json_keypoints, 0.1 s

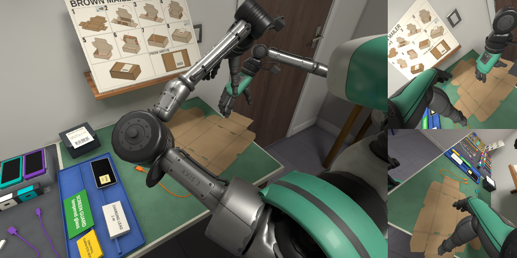R 522 -103 1019, 0 -14 -99, 2 99 -14, 96, tips 15 -12 123, 21 106 124, 4 106 125, -13 107 122, -28 104 102. L 458 39 1199, 0 0 -100, -100 0 0, 96, tips 15 12 123, 21 -106 124, 4 -106 125, -13 -107 122, -28 -104 102. Base. Camera 5 408 1502, 66 -39 -64, -52 -85 -2
{"right": {"points": [522.1, -85.8, 1138.0, 521.4, -160.4, 1027.5, 523.4, -45.6, 1010.9], "thumb": [14.9, -12.0, 123.1], "index": [21.1, 105.7, 124.2], "middle": [3.9, 106.3, 125.3], "ring": [-12.5, 106.7, 121.6], "little": [-28.2, 104.4, 102.2]}, "left": {"points": [458.1, 38.8, 1318.8, 400.3, 38.6, 1198.8, 516.3, 38.5, 1198.9], "thumb": [15.1, 12.0, 123.1], "index": [21.1, -105.7, 124.2], "middle": [4.0, -106.2, 125.3], "ring": [-12.5, -106.9, 121.6], "little": [-28.1, -104.4, 102.2]}, "base": [0.0, 0.0, 0.000]}

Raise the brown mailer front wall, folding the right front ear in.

{"right": {"points": [523.1, -86.2, 1137.5, 522.2, -160.8, 1027.0, 524.3, -46.0, 1010.4]}, "left": {"points": [459.4, 38.1, 1318.3, 401.4, 38.0, 1198.3, 517.4, 37.9, 1198.3]}, "base": [6.9, -5.2, -0.001]}
